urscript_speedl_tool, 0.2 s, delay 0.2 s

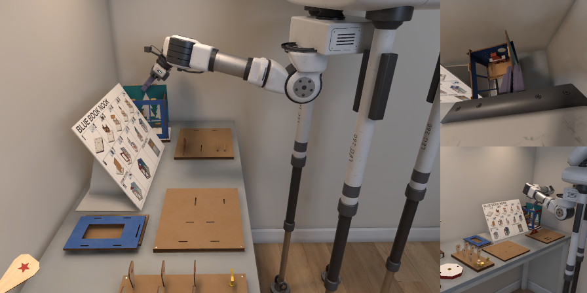R -316 399 1351, -66 75 -7, -11 0 99, 2. Base. Camera 588, 0 45 89, 100 0 0

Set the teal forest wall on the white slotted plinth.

speedl(in_tool([-0.020, 0.001, 0.024, 0.00, 0.00, 0.00]), a=5)
rq_move(255)
set_base([0.000, 0.000, 0.00])
